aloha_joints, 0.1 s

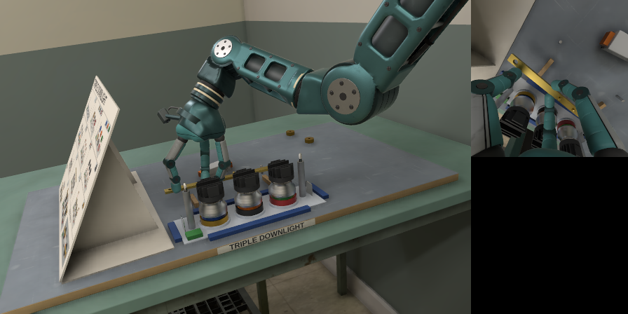R joints -34 29 78 41 -90 111, 441 344 891, 2 8 -100, 32 -94 -7, 43, tips 0 -60 152, 11 6 155, -15 9 153. Torso joints 720. Base. Camera -315 391 1219, 92 -14 -36, -19 -97 -11
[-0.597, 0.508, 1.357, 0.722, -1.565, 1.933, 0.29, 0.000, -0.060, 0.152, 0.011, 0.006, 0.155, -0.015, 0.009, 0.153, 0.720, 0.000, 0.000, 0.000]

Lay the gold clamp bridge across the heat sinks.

[-0.612, 0.492, 1.542, 0.717, -1.692, 2.040, 0.19, 0.000, -0.059, 0.153, -0.002, -0.001, 0.148, -0.007, 0.004, 0.149, 0.720, 0.000, 0.000, 0.000]
